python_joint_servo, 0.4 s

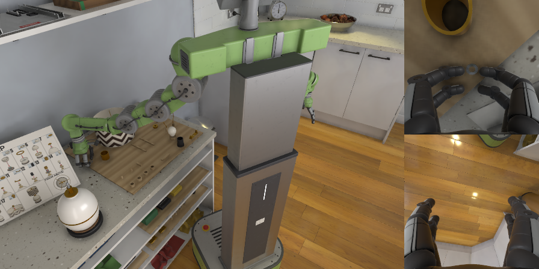R joints 66 -12 42 80 55 -142 -56, 233 -542 798, 0 0 -100, 71 71 0, 126, tips 18 -74 147, 18 74 147, -18 74 147, -18 -74 147. L joints 51 49 -1 38 147 104 76, 441 648 765, 0 0 -100, -94 34 0, 22, tips 18 19 130, 18 -19 130, -18 -20 130, -18 19 130. Torso joints 687. Base. Camera -764 533 1734, 72 -32 -61, -42 -91 -3
right.servo_j([1.158, -0.215, 0.728, 1.401, 0.968, -2.477, -0.977])
right.gripper.move(0.126)
right.move_thumb(0.018, -0.074, 0.147)
right.move_index(0.018, 0.074, 0.147)
right.move_middle(-0.018, 0.074, 0.147)
right.move_ring(-0.018, -0.074, 0.147)
left.servo_j([0.896, 0.852, -0.023, 0.668, 2.574, 1.810, 1.329])
left.gripper.move(0.022)
left.move_thumb(0.018, 0.019, 0.130)
left.move_index(0.018, -0.019, 0.130)
left.move_middle(-0.018, -0.020, 0.130)
left.move_ring(-0.018, 0.019, 0.130)
torso.move(0.687)
base.move(0.000, 0.000, 0.000)

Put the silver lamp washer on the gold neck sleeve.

left.servo_j([0.895, 0.857, -0.027, 0.662, 2.577, 1.803, 1.333])
left.gripper.move(0.012)
left.move_thumb(0.018, 0.015, 0.131)
left.move_index(0.018, -0.013, 0.131)
left.move_middle(-0.018, -0.013, 0.130)
left.move_ring(-0.018, 0.014, 0.131)
